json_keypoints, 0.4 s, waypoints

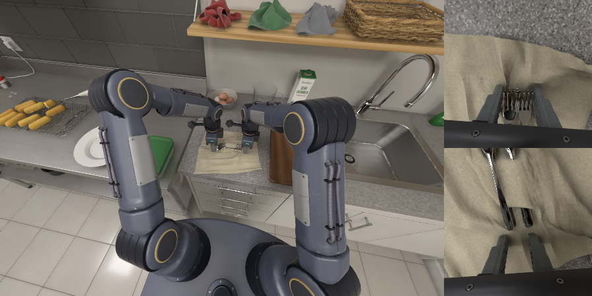R 513 -7 13, 0 0 -100, 100 1 0, 28. L 496 146 16, 0 0 -100, 99 11 0, 39. Base. Head 11 54. Camera 46 15 635, 58 12 -81, 20 -98 0
{"right": {"points": [512.7, -6.7, 133.2, 488.5, -7.3, 13.2, 536.5, -7.0, 13.1]}, "left": {"points": [496.3, 146.2, 136.3, 525.5, 149.3, 16.3, 466.9, 142.7, 16.3]}, "base": [0.0, 0.0, 0.000], "head": [0.199, 0.937]}

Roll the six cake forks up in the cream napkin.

{"right": {"points": [512.5, -6.7, 132.6, 488.4, -7.2, 12.7, 536.3, -6.9, 12.6]}, "left": {"points": [496.3, 146.2, 136.5, 522.7, 149.1, 16.4, 469.7, 143.1, 16.5]}, "base": [0.0, 0.2, 0.000]}
